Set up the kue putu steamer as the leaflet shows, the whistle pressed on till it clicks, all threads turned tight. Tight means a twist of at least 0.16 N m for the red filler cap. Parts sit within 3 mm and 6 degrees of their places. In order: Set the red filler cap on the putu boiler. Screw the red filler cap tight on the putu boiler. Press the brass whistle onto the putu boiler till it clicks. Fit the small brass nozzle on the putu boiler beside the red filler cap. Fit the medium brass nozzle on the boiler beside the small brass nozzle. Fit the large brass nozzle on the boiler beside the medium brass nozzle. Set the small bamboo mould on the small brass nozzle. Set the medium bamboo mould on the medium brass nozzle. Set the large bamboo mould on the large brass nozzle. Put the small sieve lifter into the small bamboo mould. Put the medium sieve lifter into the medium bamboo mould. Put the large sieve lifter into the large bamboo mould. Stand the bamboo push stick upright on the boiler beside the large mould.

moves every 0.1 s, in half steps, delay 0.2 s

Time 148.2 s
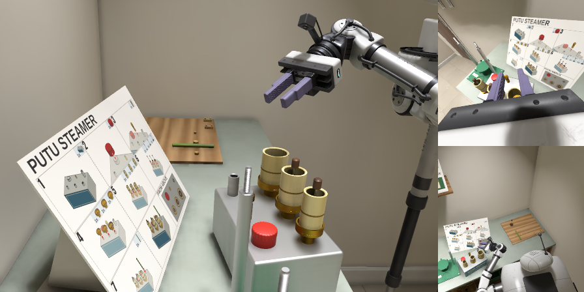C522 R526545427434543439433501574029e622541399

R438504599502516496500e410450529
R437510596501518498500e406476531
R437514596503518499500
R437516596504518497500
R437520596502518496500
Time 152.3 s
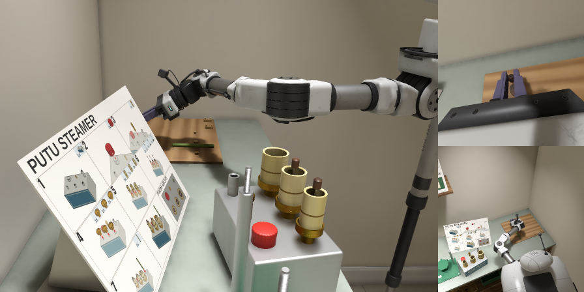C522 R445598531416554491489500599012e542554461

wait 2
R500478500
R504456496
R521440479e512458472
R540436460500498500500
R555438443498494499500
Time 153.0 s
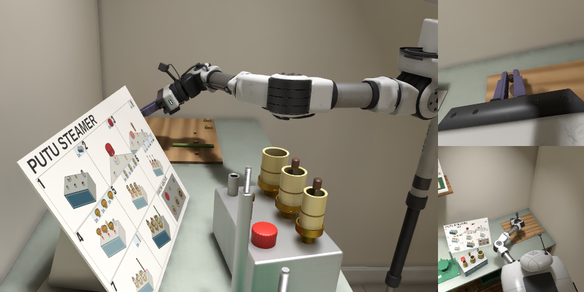C522 R447590530416553491489500599012e544549458

R562444433498490499500
R567452428500486500500
R569456425500484500500
R571458424498482499500
R571460424498482499500
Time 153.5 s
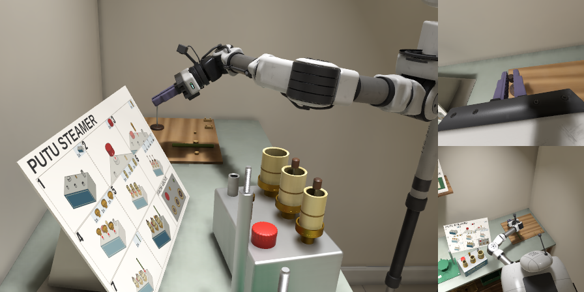C522 R464575512417553483480500598012e553540441

R571464424501482498500
R571464421501484498500
R571464421498484499500
R572466422498482499500e556472450
R572468422500482500500e561476450
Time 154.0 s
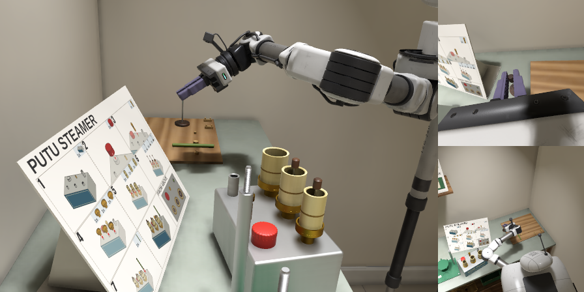C522 R484564491421553471465500594012e567533426

R573470420500482500500e568480449
R571472419501482498500
R571470419501482498500
R572470418498484499500
R574470418498484499500
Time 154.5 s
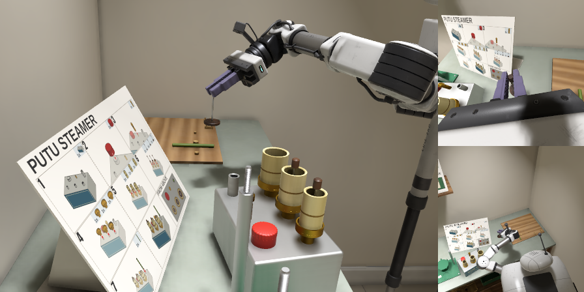C522 R503556470426554459451499587012e585528413

R572472418500482500500
R572474418500482500500e594498469
R572476418500482500500e612476477
R572476418500484500500e618480483
R570476417500484500500
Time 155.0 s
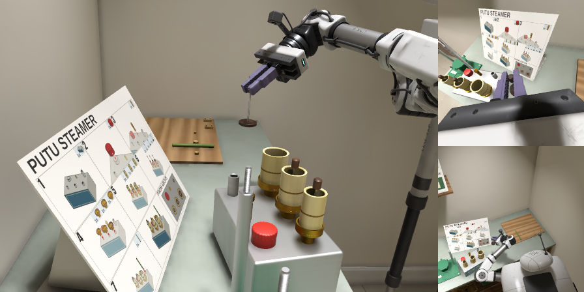C522 R523548448433553448438500579012e611526404

R567480415501486498500
R562484415501488498500
R554488422500492500500
R534498441
R512508462
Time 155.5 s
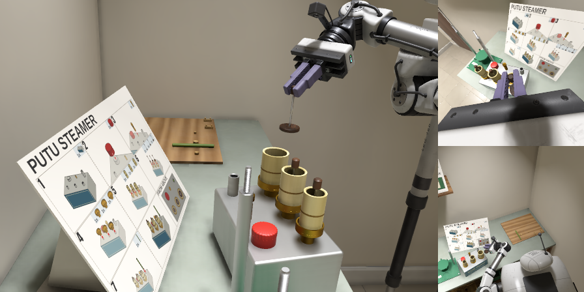C522 R541543426440554441430500571012e640533401

R503508481500498500500
R501504494
hold
R500500500
R496500500
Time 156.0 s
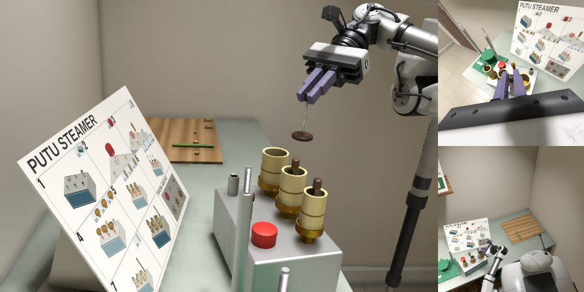C522 R543544421440554440429500571012e645537401

R481500497
R465502494
R453508492
R451514491497500501500
R465520494
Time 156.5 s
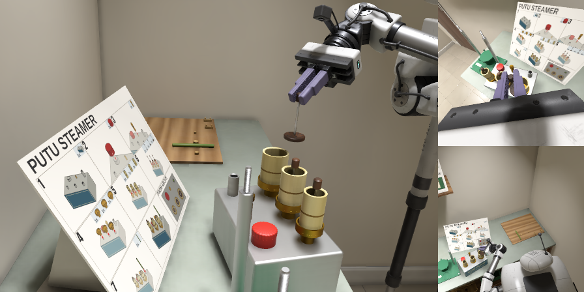C522 R536545420440554440429500571012e640535400

R481522497
R494522499
R498524499
R500528500
R500534500
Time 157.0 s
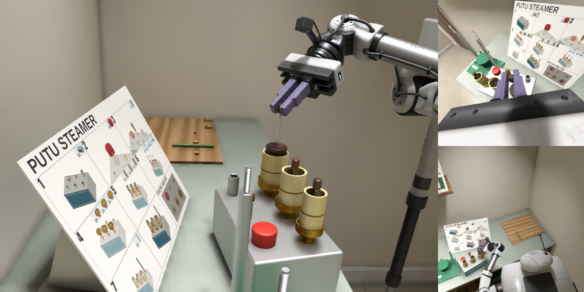C522 R531551419440553440429500571012e636537400

R501542498
R501550498e504516500
R500548500
R500540500
R500530500
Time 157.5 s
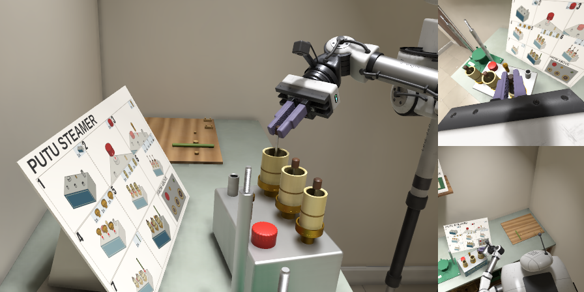C522 R531563419440553440429500571012e637542399

R502522501
hold
R500504500
hold
hold
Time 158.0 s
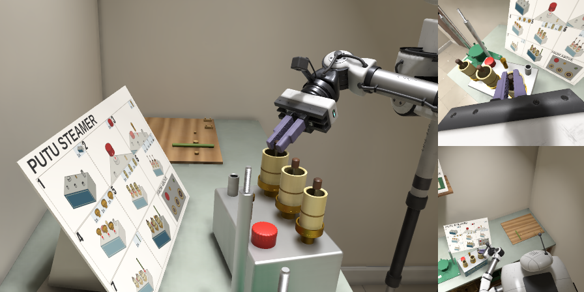C522 R531567419440553440429500571012e637545399

R500500500501500498512
hold
R500500500500500500500
hold
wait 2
R501490503
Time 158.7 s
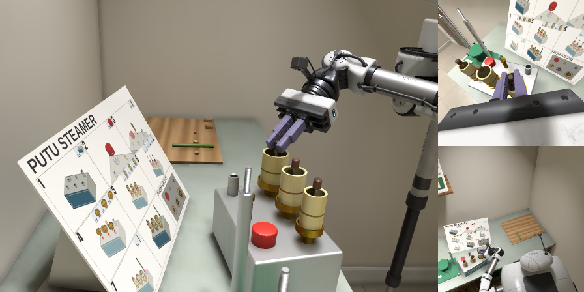C522 R531567419440553440429500571024e637545399

R504472504
R502458519500500500503
R494452539
R480464564504504496500
R463486582509508491500
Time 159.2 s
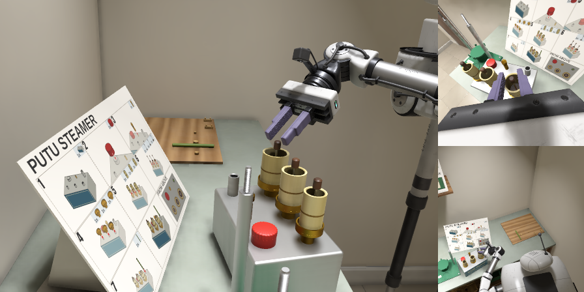C522 R531561422440553440429500571027e633540399

R455504594513512487500
R451516598517516479500e403458523
R451522598519518476500e416448530
R454526598519518476500e413470531
R455530596519518476500
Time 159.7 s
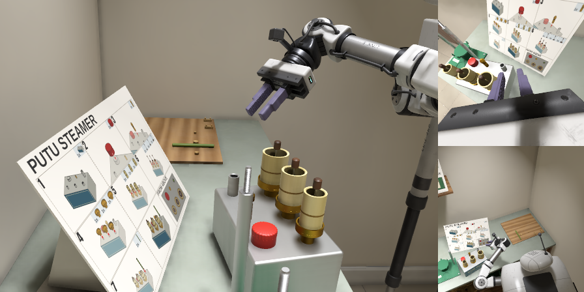C522 R520560445442567453437501578027e608529404

R453532595519520476500
R454534593518520473500
R454532593516518472500
R455534591513518473500
R456536592513520473500
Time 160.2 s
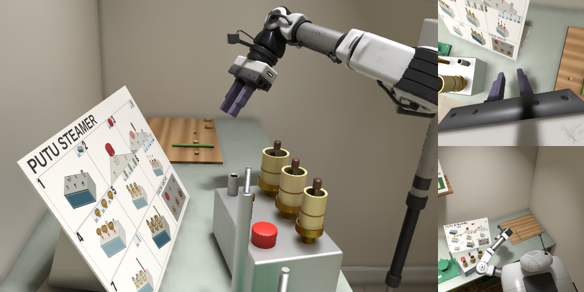C522 R508568471455586475452500588027e583531414

R457536590513520473500
R455536590513518473500
R456538588512518472500
R456540588510520471500
R457540586508520470500
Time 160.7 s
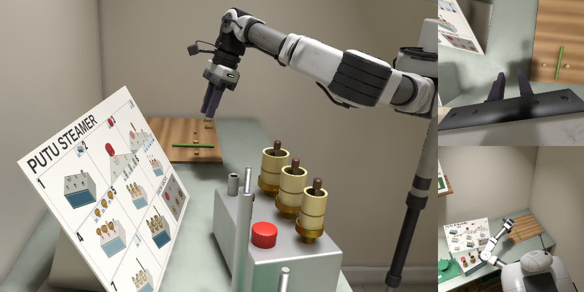C522 R495578496477597492468500595027e560536432

R458542584507518472500
R458544584507518472500
R459546582505518471500
R461548579503516477500
R464552572504512484500
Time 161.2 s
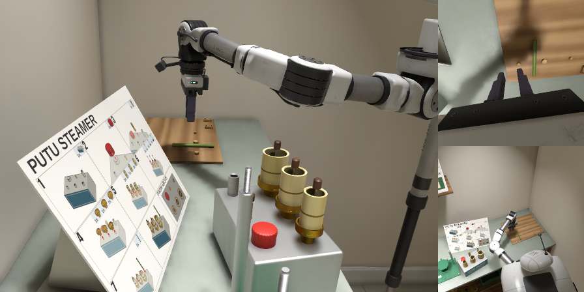C522 R484590519505600501485500599027e543544460

R472550556503506490500
R481540533
R490526515
R496512503499500502500
hold
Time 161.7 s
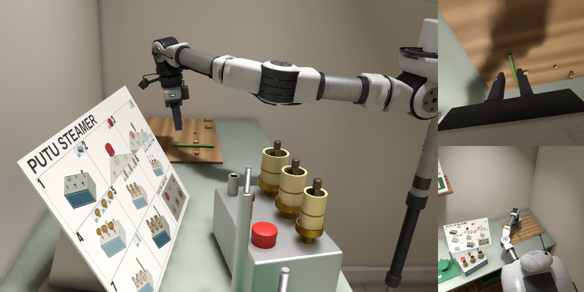C522 R477603534518598501493500600027e539550479

hold
hold
R502516501500502500500
R503536499
R504546500500502500500
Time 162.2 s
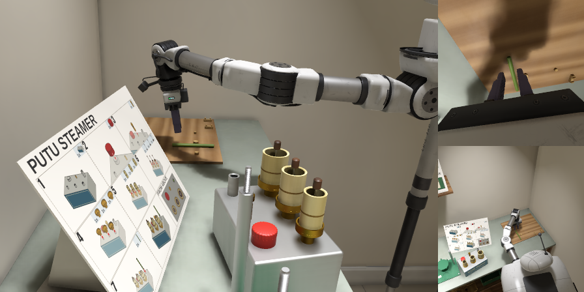C522 R477605534517598501493500600027e539551479

R504546500
R504538500
R503528499
hold
R500504500
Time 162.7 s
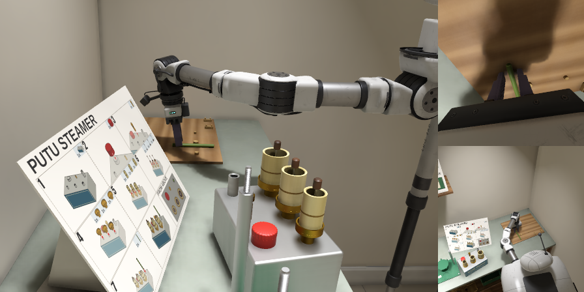C522 R478616534517598501494500600027e539556478

R500500500500500500474
hold
hold
hold
hold
hold
